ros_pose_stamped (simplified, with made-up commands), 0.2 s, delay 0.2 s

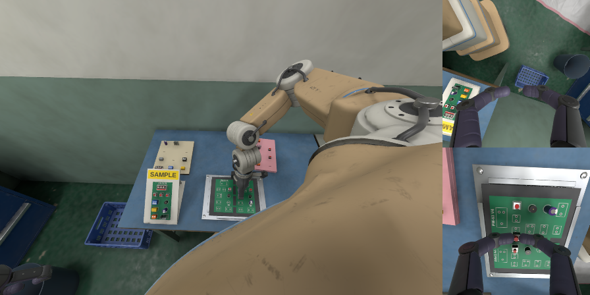R 224 -275 34, -1 -1 -100, -74 67 0, 6, tips 0 -11 129, 0 12 131. L 320 289 200, 0 0 -100, 31 95 0, 19, tips 0 18 130, 0 -17 130. Base. Head -40 53. Camera 74 -47 660, 46 -39 -80, -64 -77 0
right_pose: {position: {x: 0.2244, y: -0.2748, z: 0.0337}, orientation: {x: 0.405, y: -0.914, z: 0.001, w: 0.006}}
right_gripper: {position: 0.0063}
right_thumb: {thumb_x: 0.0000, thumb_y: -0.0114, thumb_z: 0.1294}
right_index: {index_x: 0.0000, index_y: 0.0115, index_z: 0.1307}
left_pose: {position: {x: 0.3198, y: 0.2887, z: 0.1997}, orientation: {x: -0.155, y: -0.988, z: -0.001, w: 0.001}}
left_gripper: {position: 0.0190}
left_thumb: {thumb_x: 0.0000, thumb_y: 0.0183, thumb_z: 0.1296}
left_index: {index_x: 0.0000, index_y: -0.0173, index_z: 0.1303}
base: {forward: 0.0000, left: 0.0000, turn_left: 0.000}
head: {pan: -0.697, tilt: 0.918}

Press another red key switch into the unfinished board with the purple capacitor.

right_pose: {position: {x: 0.2240, y: -0.2764, z: 0.0266}, orientation: {x: 0.405, y: -0.914, z: -0.001, w: 0.004}}
right_gripper: {position: 0.0000}
right_thumb: {thumb_x: 0.0000, thumb_y: 0.0042, thumb_z: 0.1191}
right_index: {index_x: 0.0000, index_y: -0.0145, index_z: 0.1107}
left_pose: {position: {x: 0.3198, y: 0.2881, z: 0.1999}, orientation: {x: -0.155, y: -0.988, z: -0.001, w: 0.001}}
left_gripper: {position: 0.0192}
left_index: {index_x: 0.0000, index_y: -0.0170, index_z: 0.1302}
head: {pan: -0.695, tilt: 0.918}
